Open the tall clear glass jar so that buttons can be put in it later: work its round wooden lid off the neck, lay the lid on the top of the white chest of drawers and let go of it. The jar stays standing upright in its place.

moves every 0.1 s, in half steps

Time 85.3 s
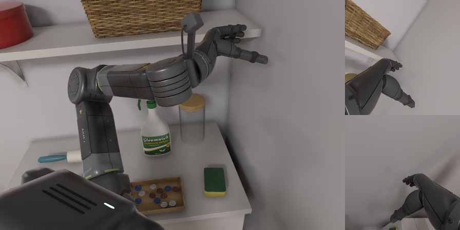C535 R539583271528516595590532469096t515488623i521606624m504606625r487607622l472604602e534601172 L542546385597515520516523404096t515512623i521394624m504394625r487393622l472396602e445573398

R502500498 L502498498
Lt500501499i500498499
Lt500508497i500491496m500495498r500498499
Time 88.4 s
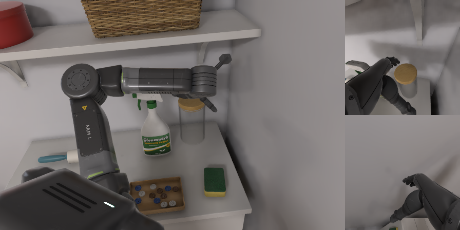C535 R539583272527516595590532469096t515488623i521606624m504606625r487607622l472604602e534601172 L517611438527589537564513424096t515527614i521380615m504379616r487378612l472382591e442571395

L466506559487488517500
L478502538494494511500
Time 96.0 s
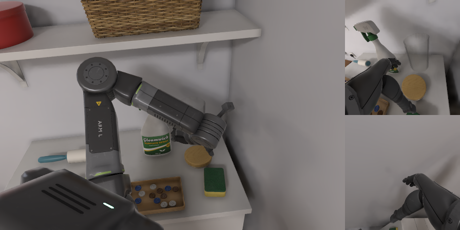C535 R539583271527516595590532469096t515488623i521606624m504606625r487607622l472604602e534601171 L513638412519593533568511428096t515521618i521385619m504385621r487385617l473392600e452568395

L498490490502500500500
hold
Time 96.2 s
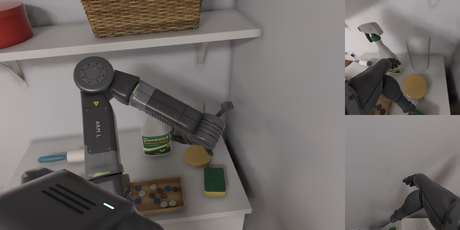C535 R539583271527516595590532469096t515488623i521606624m504606625r487607622l472604602e534601171 L512636411519592533569512428096t515521618i521385619m504385621r487385617l473392600e451567394

L502500500
hold
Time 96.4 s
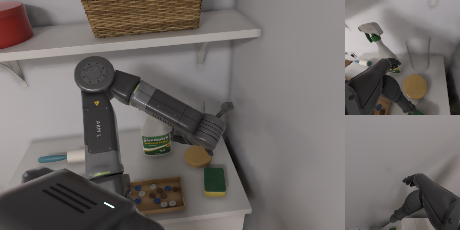C535 R539583271528516595590532469096t515488623i521606624m504606625r487607622l472604602e534601171 L512636411519592533569512428096t515521618i521385619m504385621r487385617l473392600e452567394

hold
hold
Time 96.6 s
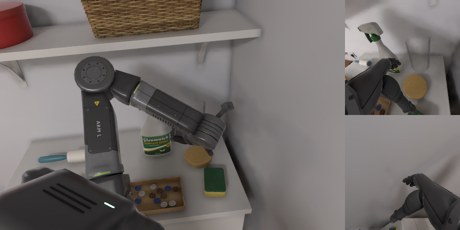C535 R539583271528516595590532469096t515488623i521606624m504606625r487607622l472604602e534601172 L512637411519592533569512428096t515521618i521385619m504385621r487385617l473392600e452567394

hold
hold
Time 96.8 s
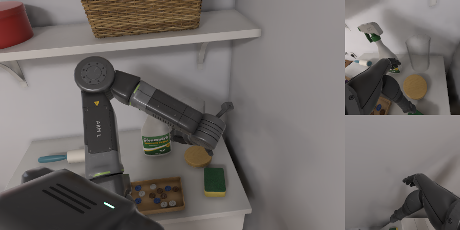C535 R539583271528516595590532469096t515488623i521606624m504606625r487607622l472604602e534601172 L512637411519592533569512428096t515521618i521385619m504385621r487385617l473392600e452567394

hold
hold
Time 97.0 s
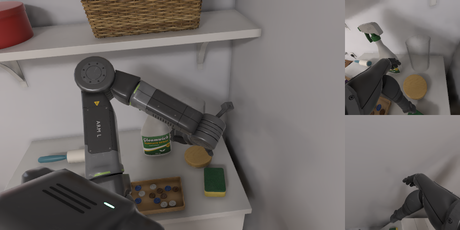C535 R539583271528516595590532469096t515488623i521606624m504606625r487607622l472604602e534601172 L512637411519592533569512428096t515521618i521385619m504385621r487385617l473392600e452567394

Ll499496497
hold
hold
Ll499497497
hold
Ll499497497
hold
hold
hold
hold
hold
hold
hold
hold
hold
hold
hold
hold
hold
hold
hold
hold
hold
hold
hold
hold
hold
hold
hold
hold
hold
hold
hold
hold
hold
hold
hold
hold
hold
hold
hold
hold
hold
hold
hold
hold
hold
hold
hold
hold
hold
hold
hold
hold
Ll500499499
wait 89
done
